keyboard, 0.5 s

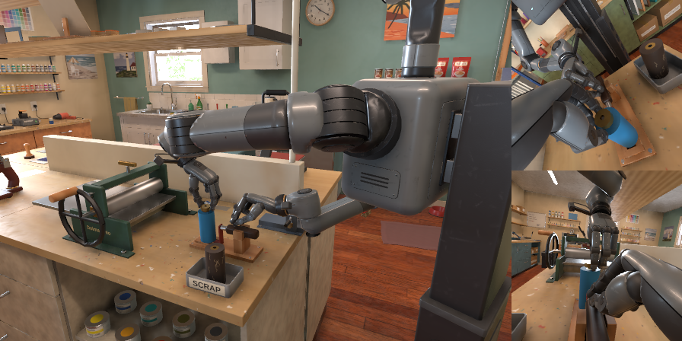R -65 425 872, -73 68 -13, -58 -51 64, 0, tips 15 42 123, 24 49 124, 6 50 123, -14 42 57. L -163 390 923, 1 100 1, -95 1 30, 21, tips 17 -31 124, 26 -75 127, 6 -62 124, -13 -41 66. Base. Camera 529, 0 29 96, 100 1 0

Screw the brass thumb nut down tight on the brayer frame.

R> w1 thumb -2 -12 4 index 0 7 2 middle 0 6 3 ring 0 0 -1 L> d1 w1 x16 index -1 12 -5 B 0 0 0.1
